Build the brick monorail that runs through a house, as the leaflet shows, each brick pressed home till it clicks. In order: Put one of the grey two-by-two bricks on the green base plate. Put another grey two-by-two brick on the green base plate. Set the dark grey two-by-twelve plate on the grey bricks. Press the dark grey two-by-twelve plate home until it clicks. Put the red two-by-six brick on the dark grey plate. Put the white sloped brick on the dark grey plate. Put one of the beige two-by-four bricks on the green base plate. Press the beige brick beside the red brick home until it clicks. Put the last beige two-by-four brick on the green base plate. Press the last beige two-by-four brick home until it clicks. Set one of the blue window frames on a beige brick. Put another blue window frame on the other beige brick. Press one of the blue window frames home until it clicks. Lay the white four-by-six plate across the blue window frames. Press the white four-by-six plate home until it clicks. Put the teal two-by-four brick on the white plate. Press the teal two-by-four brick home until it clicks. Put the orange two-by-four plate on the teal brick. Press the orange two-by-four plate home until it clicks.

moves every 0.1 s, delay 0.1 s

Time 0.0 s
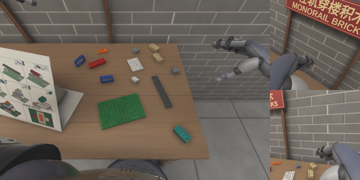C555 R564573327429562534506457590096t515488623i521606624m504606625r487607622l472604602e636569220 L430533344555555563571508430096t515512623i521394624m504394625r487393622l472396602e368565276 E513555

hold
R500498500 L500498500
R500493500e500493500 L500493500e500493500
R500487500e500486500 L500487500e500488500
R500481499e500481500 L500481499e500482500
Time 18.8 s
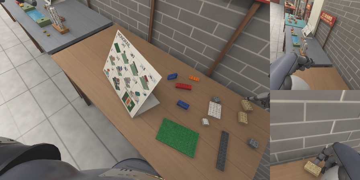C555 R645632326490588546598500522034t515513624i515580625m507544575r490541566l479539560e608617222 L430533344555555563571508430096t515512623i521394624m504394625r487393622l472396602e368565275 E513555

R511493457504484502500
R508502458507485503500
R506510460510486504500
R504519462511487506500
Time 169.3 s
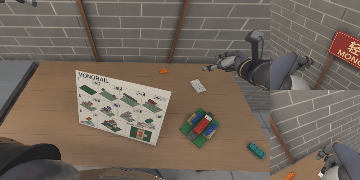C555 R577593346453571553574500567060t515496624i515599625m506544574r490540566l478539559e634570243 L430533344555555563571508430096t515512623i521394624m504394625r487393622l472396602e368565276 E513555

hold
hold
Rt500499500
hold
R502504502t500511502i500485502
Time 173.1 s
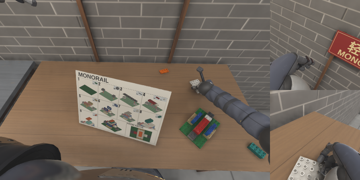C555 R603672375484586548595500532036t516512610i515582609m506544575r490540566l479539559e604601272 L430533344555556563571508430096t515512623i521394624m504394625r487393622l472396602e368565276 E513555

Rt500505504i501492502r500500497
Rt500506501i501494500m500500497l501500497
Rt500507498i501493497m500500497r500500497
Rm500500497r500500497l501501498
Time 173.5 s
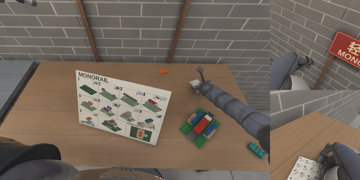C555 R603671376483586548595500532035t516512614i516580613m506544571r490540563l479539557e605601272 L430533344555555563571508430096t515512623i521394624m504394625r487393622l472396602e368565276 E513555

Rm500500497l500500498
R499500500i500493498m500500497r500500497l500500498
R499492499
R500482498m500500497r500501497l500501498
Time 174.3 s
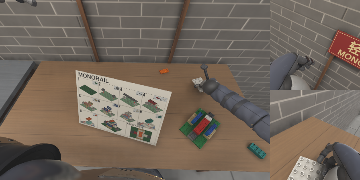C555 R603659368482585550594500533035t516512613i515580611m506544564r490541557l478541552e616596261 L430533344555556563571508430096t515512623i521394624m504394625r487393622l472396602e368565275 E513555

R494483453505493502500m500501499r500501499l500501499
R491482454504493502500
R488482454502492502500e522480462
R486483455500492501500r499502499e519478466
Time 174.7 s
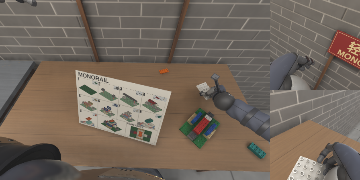C555 R599651348475581554591500542036t516512613i515580611m506545563r490542556l478542551e627589243 L430533344555555563571508430096t515512623i521394624m504394625r487393622l472396602e368565276 E513555

R486484455499491500500e516477469
R485485455498491499500e514476470
R485488455496491499500
R485493454495490498500
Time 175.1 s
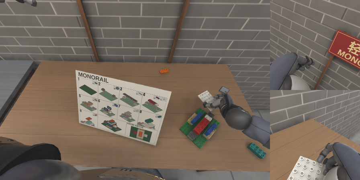C555 R593644328470582549585500553036t516512613i515580611m506545563r489543556l478542551e633579229 L430533344555555563571508430096t515512623i521394624m504394625r487393622l472396602e368565276 E513555

R486501457496490498500
R489509462497491498500
R493516475497494498500
R497518488498497499500
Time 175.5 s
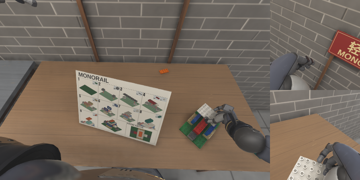C555 R587645310467586539577500564036t516512613i515580611m506545563r489543556l478542551e635574221 L430533344555555563571508430096t515512623i521394624m504394625r487393622l472396602e368565276 E513555

R499511497
R500503500
hold
hold
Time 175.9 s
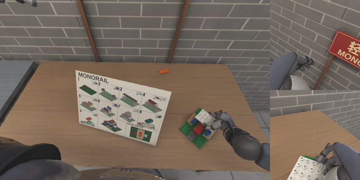C555 R587649309466586538576501565036t516512613i515580611m506545563r489543556l478542551e635575221 L430533344555556563571508430096t515512623i521394624m504394625r487393622l472396602e368565276 E513555

R501502500498499501500
R501503500497498501500
R501505501498498501500
R500507500
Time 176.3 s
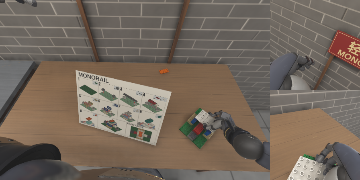C555 R587650309465587535575503567036t516512613i515580611m506545563r489543556l478542551e635575221 L430533344555556563571508430096t515512623i521394624m504394625r487393622l472396602e368565276 E513555

R499508500
R500509500
R500507500
R500503500
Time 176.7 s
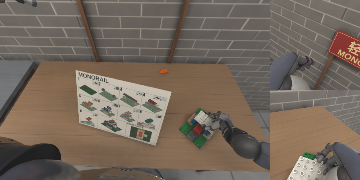C555 R587654309464587535574504567036t516512613i515580611m506545563r489543556l478542551e634577222 L430533344555555563571508430096t515512623i521394624m504394625r487393622l472396602e368565276 E513555

R500501500
R500501500
R500501500
R500501500
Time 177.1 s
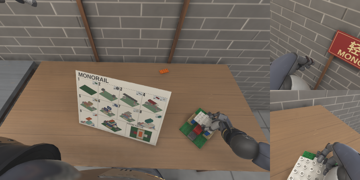C555 R587655309464587535574504567036t516511613i515580611m506545563r489543556l478542551e634577222 L430533344555555563571508430096t515512623i521394624m504394625r487393622l472396602e368565276 E513555

hold
hold
R500501499
R500502499
hold
R500503500
hold
R500503500
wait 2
R500501500t500515497i502487497m500500501r500499501l501499501
R499499500
Rt500505499i501495499l500500501
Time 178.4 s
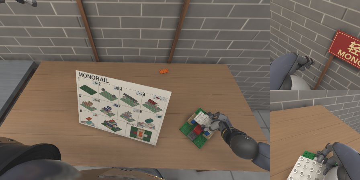C555 R587655309464587535574504567036t516511613i515580611m506545563r490543556l478541551e634577222 L430533344555555563571508430096t515512623i521394624m504394625r487393622l472396602e368565276 E513555

Rt500499501i500501501m500500499r500501499l500501499
Rt500497504i499502504m500500499
R500499500t500496506i499504506
Rt500495507i500505507
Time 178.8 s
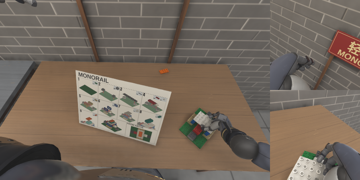C555 R587655309464587535574504567040t516509616i515583615m506545563r490543556l478542551e634577222 L430533344555555563571508430096t515512623i521394624m504394625r487393622l472396602e368565276 E513555

Rt500497506i500505508m500499505r500499502l500500503
Rt500499503m500498507r500498506l500499504
Rt499500500i500501502m500498508r500498504l501497506
Rm500500506r500499506l501499503
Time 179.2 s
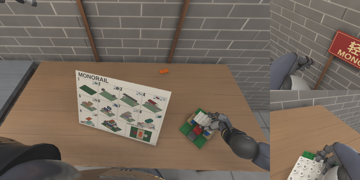C555 R587655309464587535574504567044t516506621i515588622m506543570r490541560l478541555e634577222 L430533344555555563571508430096t515512623i521394624m504394625r487393622l472396602e368565276 E513555

R500499500t499498501i500503503m500501504r500499505l501498504
R500494500t500496503i500505503r500499505
R500488500500500499500t501496503r500500502
R501485502498500496500i500501501m500500501r500500501l500500502
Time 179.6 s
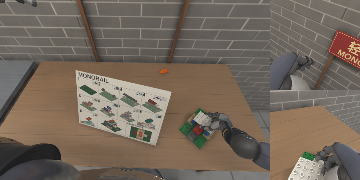C555 R587652309465587535574503567050t515502623i515592625m506544573r490540565l479539558e634576222 L430533344555556563571508430096t515512623i521394624m504394625r487393622l472396602e368565276 E513555

R502484503496501493500t501499501
R504488505495501490500t499500500e500501512
R508493508493501488500t499500500
R511497511493501487500
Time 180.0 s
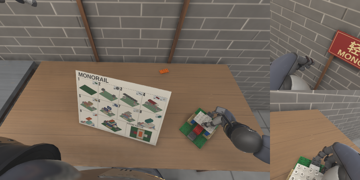C555 R589647311478593528575498566051t515502624i515592625m506543574r490540566l478539560e635576226 L430533344555555563571508430096t515512623i521394624m504394625r487393622l472396602e368565276 E513555

R513500512493501487500
R513505511494501489500
R510509509496501492500
R506511505498501496500
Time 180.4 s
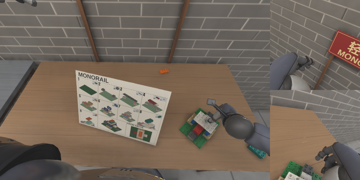C555 R595649315494598520575492565051t515502624i515592625m506543574r490540566l478539560e633581233 L430533344555556563571508430096t515512623i521394624m504394625r487393622l472396602e368565276 E513555

R503510501
R501509499
R502512498
R502515498
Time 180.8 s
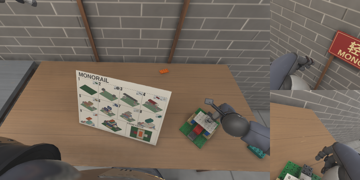C555 R597651316494598519576492565052t515501624i515592625m506543574r490540566l478539560e633582234 L430533344555555563571508430096t515512623i521394624m504394625r487393622l472396602e368565276 E513555

R502518498500500499500
R502520497t499501501
R503523496
hold
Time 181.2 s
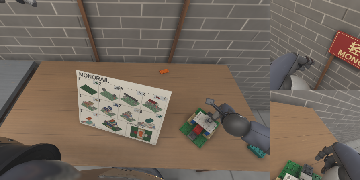C555 R597652317492598519576493565052t517500624i515592625m506543574r490540566l478539560e634581234 L430533344555555563571508430096t515512623i521394624m504394625r487393622l472396602e369566277 E513555

R502522497
R500515498
R498506499t496502501
R498498500
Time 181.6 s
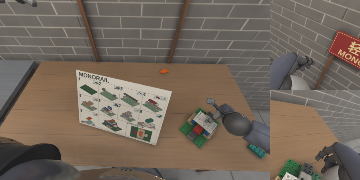C555 R597651316492598517576495565051t517502625i515592625m506543574r490540566l478539560e633581233 L430533344555555563571508430096t515512623i521394624m504394625r487393622l472396602e368565276 E513555

R498491501t495500501
R499491500t496500500
Rt500500499
R500499500t502500499
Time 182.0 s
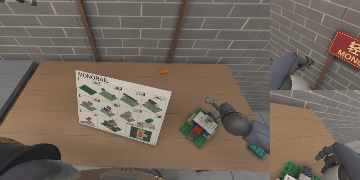C555 R596649315495598519576492565051t513502625i515592625m506543574r490540566l478539560e633581233 L430533344555555563571508430096t515512623i521394624m504394625r487393622l472396602e368565276 E513555

hold
hold
Rt501499500
R499497500e501496503
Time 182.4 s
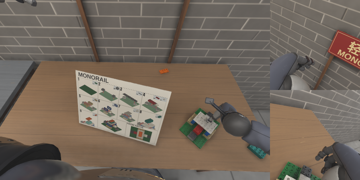C555 R596649316495598519576491565051t515502624i515592625m506543574r490540566l478539560e632581233 L430533344555556563571508430096t515512623i521394624m504394625r487393622l472396602e368565276 E513555

R499492500
R500488500
R501485500
R501485500
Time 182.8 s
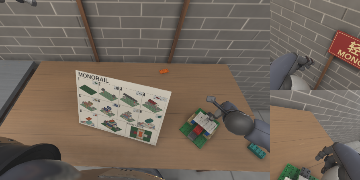C555 R596644316495598519576491565052t515501624i515592625m506543574r490540566l478539560e633579233 L430533344555556563571508430096t515512623i521394624m504394625r487393622l472396602e368565276 E513555

R500488499
R500492500
R500497500
hold
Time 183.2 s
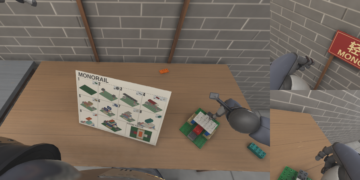C555 R596640316495598519576491565052t515501624i515592625m506543574r490540566l478539560e634577233 L430533344555555563571508430096t515512623i521394624m504394625r487393622l472396602e368565276 E513555

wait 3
Rt500499500i500502500
Rt500494500i500506500
Rt500490500i500510499
Rt500489499i500510498
Rt500492498
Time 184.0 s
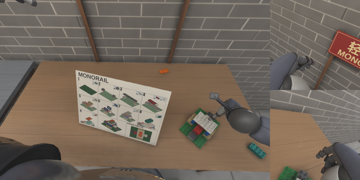C555 R596640316495598519576491565066t515491624i515602625m506543574r490540566l478539560e634577233 L430533344555555563571508430096t515512623i521394624m504394625r487393622l472396602e368565276 E513555

Rt500496499
Ri501502500
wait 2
Re498506497
Re496513493
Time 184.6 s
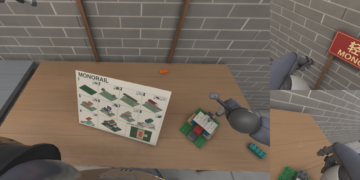C555 R596640316495598519576491565072t515488623i516606624m506543574r490540566l478539560e634578232 L430533344555555563571508430096t515512623i521394624m504394625r487393622l472396602e368565276 E513555

R500500500e495517491
Re493519490
Re492521489
Re491522489
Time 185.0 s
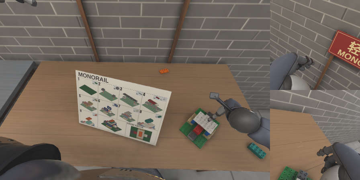C555 R596640316495598519576491565072t515488623i516606624m506543574r490540566l478539560e631586228 L430533344555555563571508430096t515512623i521394624m504394625r487393622l472396602e368565276 E513555

Re489523489
Re486525489
R499500500e484527488
Re481529488
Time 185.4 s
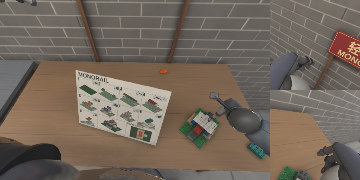C555 R596640316495598519576492565072t515488623i516606624m506543574r490540566l478539560e625597223 L430533344555555563571508430096t515512623i521394624m504394625r487393622l472396602e368565276 E513555

Re478530488
Re474531489
Re471532490
Re467532492
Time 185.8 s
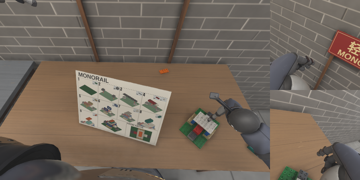C555 R596640316495598519576492565072t515488623i516606624m506543574r490540566l478539560e614611218 L430533344555556563571508430096t515512623i521394624m504394625r487393622l472396602e368565276 E513555

R500500500e464531494
Re461530496
Re458528498
R500500500e468519500
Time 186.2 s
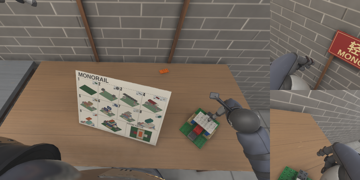C555 R596640316495598519576492565072t515488623i516606624m506543574r490540566l478539560e597624216 L430533344555556563571508430096t515512623i521394624m504394625r487393622l472396602e368565276 E513555

Re486508500
hold
hold
R500500500
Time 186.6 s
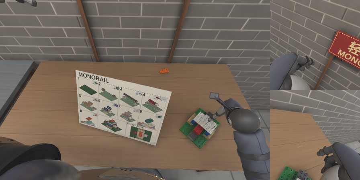C555 R596640316495598519576491565072t515488623i516606624m506543574r490540566l478539560e593626216 L430533344555556563571508430096t515512623i521394624m504394625r487393622l472396602e368565276 E513555

Rt500507502i499497501
R506498497t500515502i499489502
R516497493500499500500t500515501
R527497488500498501500t500511500i500487501
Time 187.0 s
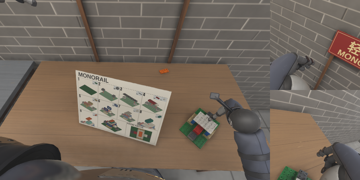C555 R598640315495598519576491565058t515498625i515599625m506543574r490540566l478539560e595624214 L430533344555555563571508430096t515512623i521394624m504394625r487393622l472396602e368565276 E513555

R537498482501497502500t500508499i500489499
R542500476503496505500t500510500i500490500
R542503472506497508500t500506500i500491500
R541507470508499510500t500505500
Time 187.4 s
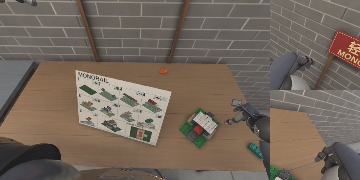C555 R614639306488597522573493568039t515510624i515585625m506543574r490540566l478539560e601616198 L430533344555555563571508430096t515512623i521394624m504394625r487393622l472396602e368565276 E513555

R539511468508501511500t500506500i501493500l501500499
R537514466509503511500t500499500i500499500l501500500
R535516464510504511500t501507499i501492499l500500499
R533518463510505511500t500499500i500502500l500500501
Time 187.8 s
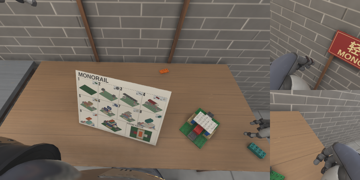C555 R630644292473590534575497566033t515513625i515579626m506543574r490540566l479539559e598608181 L430533344555555563571508430096t515512623i521394624m504394625r487393622l472396602e368565276 E513555

R531519463510506511500i500502500l500500501
R528520464509506510500l501500500
R525520466508505508500
R519516473505503504500
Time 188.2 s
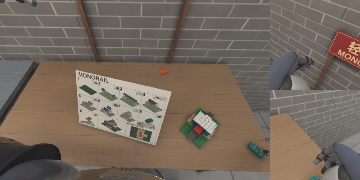C555 R643652276464579549580500560033t515514625i515580626m506543574r490540566l479539560e594604173 L430533344555555563571508430096t515512623i521394624m504394625r487393622l472396602e368565276 E513555

R513511481
R507506490
R502502497500500501500
hold
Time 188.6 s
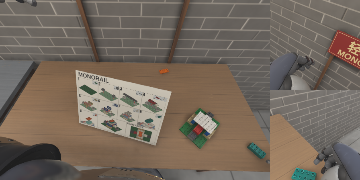C555 R648657269463577552581500558033t515513625i515580626m506543574r490540566l479539560e592605173 L430533344555555563571508430096t515512623i521394624m504394625r487393622l472396602e368565276 E513555

hold
R497501507t500502500i500499500
R495503514500499500500t501512499i501489499m500500499r500500499l500500499
R494508518t500504500i500497500m500500501r500500501l499500500
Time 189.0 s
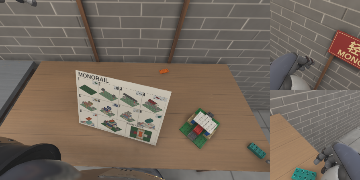C555 R647657271462576552581500558032t515514625i515579625m506543574r490540566l479539560e593605174 L430533344555555563571508430096t515512623i521394624m504394625r487393622l472396602e368565276 E513555

R494514518t501512498i501489498m500500499r500500499l500500499
R496520512t499497500i499503500m500500501r500500501l500500501
R498522505
R499519502t499494501
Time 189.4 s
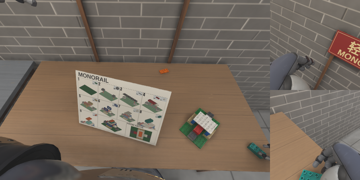C555 R645664277462576552581500559021t515522624i516572625m506543574r490540566l479539559e593610179 L430533344555556563571508430096t515512623i521394624m504394625r487393622l472396602e368565276 E513555

R500513501
hold
R500501500
hold
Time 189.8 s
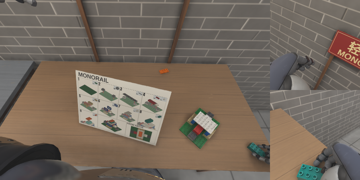C555 R645668278462576552581500559027t515517625i515576625m506543575r490540566l479539560e593611181 L430533344555556563571508430096t515512623i521394624m504394625r487393622l472396602e368565276 E513555

Rt500506500i500492500
Ri500489500
Rt500506500
Rt500505500
Rt500501500i500499500
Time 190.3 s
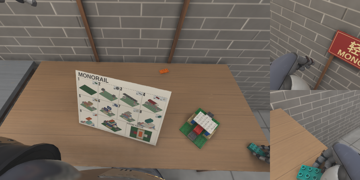C555 R645668278462576552581500559017t515523625i515567625m506543575r490540566l479539560e593611181 L430533344555555563571508430096t515512623i521394624m504394625r487393622l472396602e368565276 E513555

Rt501516496i502485496m500500498r500500498l500500498
Rt503531489i505471488m500500497r500500497l501500497
Rt504538484i507463482m500500497
Rt504535485i506465483m500500497r500500497l501501497
Rt504535486i505464483m500500497r500500497
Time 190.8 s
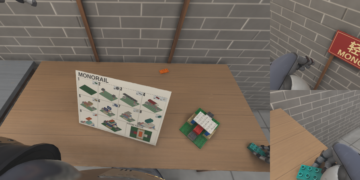C555 R645669278462576552581500559013t515526624i516566625m506543572r490540564l479539557e593611181 L430533344555555563571508430096t515512623i521394624m504394625r487393622l472396602e368565276 E513555

Rt504533487i505466485m500500497l501500498
Rt504530489i505469487m500500497r500500497l500500498
Rt503526491i503474490m500500497l500500498
R500495500t503519494i502480493m500500497r500501497l500500498
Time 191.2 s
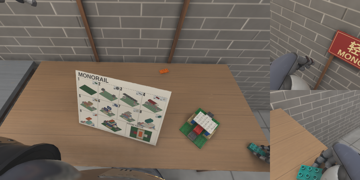C555 R645668278462576552581500559014t515526624i515566625m507544568r490540560l479540554e593611181 L430533344555555563571508430096t515512623i521394624m504394625r487393622l472396602e368565276 E513555

R500486500t502516496i503483495m500500497r500501497l500501498
R496476502t502514497i502486496m500500497l500501498
R490467506t501514497m500501498r500501498
R481465513499499499500t502519495i503482494m500501498l500501499
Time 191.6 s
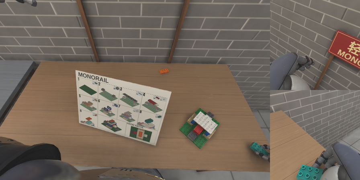C555 R644661278462576552581500559015t515524624i515566625m507544564r490541557l478541552e594607177 L430533344555555563571508430096t515512623i521394624m504394625r487393622l472396602e368565276 E513555

R472468518t502522494i504479493m500501499r499501499
R465474522499499500500t502525492i504476491r499502499
R461479524499498500500t502527491i504475490
R460482524t503527491i504474490
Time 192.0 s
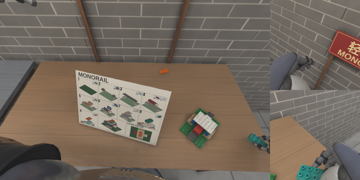C555 R631648287462578550580500560015t515525624i515565625m507545563r490542556l478542551e593608177 L430533344555555563571508430096t515512623i521394624m504394625r487393622l472396602e368565276 E513555

R459485523
R458487522500499501500
R457489521500498501500t502526492i504475491
R456492521t502525492i504476491
